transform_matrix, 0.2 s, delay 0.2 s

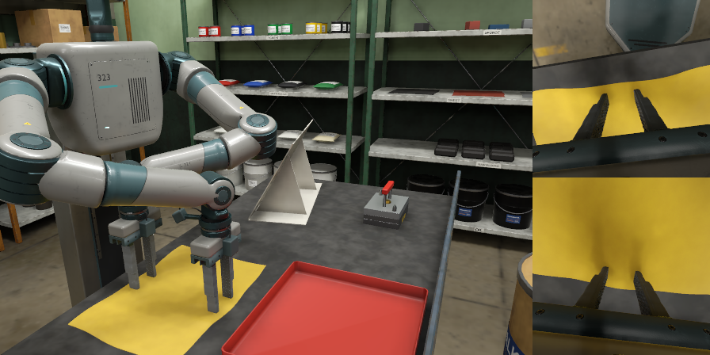R 574 -104 14, 0 1 -100, -22 97 1, 50. L 356 -155 14, 0 0 -100, -23 97 0, 50. Base. Camera 1184 -670 563, -61 73 -31, 77 63 -2
right matrix: -0.975 -0.224 -0.001 0.574 -0.224 0.975 0.006 -0.104 -0.001 0.006 -1.000 0.014; gripper: 0.050
left matrix: -0.974 -0.226 0.004 0.356 -0.226 0.974 0.002 -0.155 -0.004 0.001 -1.000 0.014; gripper: 0.050
base: 0.000 0.000 0.000

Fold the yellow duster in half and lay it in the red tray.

right matrix: -0.975 -0.224 -0.003 0.574 -0.224 0.975 0.006 -0.103 0.002 0.006 -1.000 0.009; gripper: 0.044
left matrix: -0.975 -0.220 0.006 0.356 -0.220 0.976 0.002 -0.155 -0.006 0.000 -1.000 0.008; gripper: 0.043
